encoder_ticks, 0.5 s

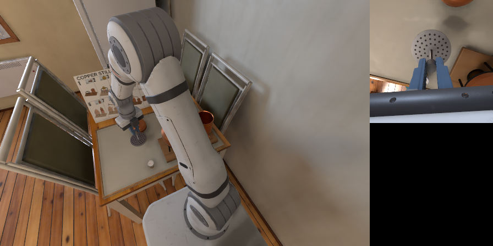R joints -18 26 115 0 38 -5, 509 146 169, 1 0 -100, 39 -92 0, 15. Torso joints 483. Camera -7 118 772, 58 -27 -77, -42 -91 0
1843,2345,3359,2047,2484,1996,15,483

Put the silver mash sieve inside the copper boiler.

1922,2181,3376,2047,2633,1916,0,483
